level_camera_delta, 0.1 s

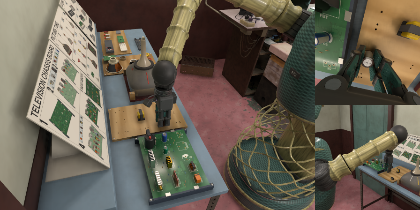R 32 627 631, 1 100 0, -26 0 97, 22. Camera 658, 1 65 76, 100 -2 0

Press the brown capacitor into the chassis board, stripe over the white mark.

R500493500500500500479
